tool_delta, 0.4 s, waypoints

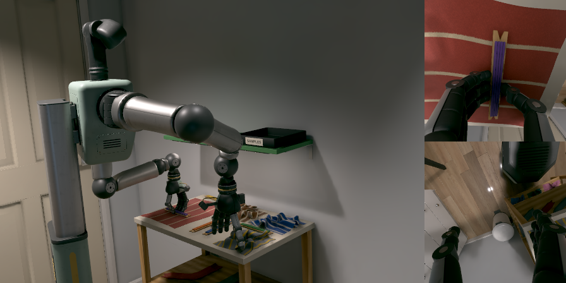R 23 554 1339, 0 100 0, -41 0 91, 126, tips 0 -75 145, 23 74 147, 0 74 147, -23 74 147. L -210 674 1982, 0 100 0, -73 0 -68, 16, tips 0 18 144, 23 -16 146, 0 -16 146, -23 -16 146. Base. Camera 701, -1 18 98, 100 6 0

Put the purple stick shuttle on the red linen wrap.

R500500500500500500500 L500501506500500500485t500493497i500504499m500503499r500503499
